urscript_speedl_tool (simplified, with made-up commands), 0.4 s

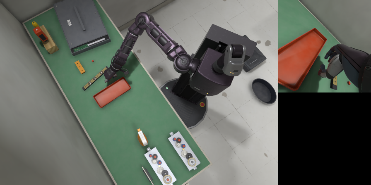R -189 1328 436, 0 100 0, -83 0 -56, 12, tips 14 22 91, 14 57 92, 5 36 62, -8 34 55, -18 33 50. Base. Camera 2234, 0 97 25, 100 0 0

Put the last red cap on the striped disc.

speedl(in_tool([-0.237, 0.049, -0.022, 0.00, 0.00, 0.65]), a=5)
rq_move(218)
set_thumb([0.000, 0.000, 0.000])
set_index([0.000, 0.000, 0.000])
set_middle([0.000, 0.000, 0.000])
set_ring([0.000, 0.000, 0.000])
set_little([0.000, 0.000, 0.000])
set_base([0.000, 0.000, 0.000])
